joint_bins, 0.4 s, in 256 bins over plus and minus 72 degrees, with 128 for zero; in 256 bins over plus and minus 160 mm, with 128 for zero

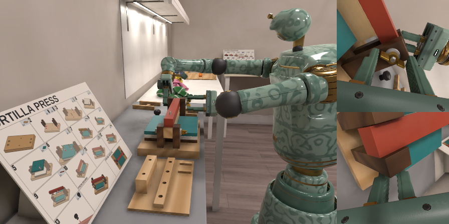R joints 103 11 -84 47 -85 86 6, 662 8 121, -1 64 -76, 0 76 64, 14. L joints 93 12 -107 117 41 -141 30, 549 7 121, 100 1 0, 1 -61 80, 44. Torso joints 227. Base. Camera 499 1071 397, 13 -95 -29, -99 -14 -1

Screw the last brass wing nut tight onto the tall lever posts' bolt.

128 128 128 128 128 128 128 0 110 131 145 128 104 140 179 9 128 128 128 128
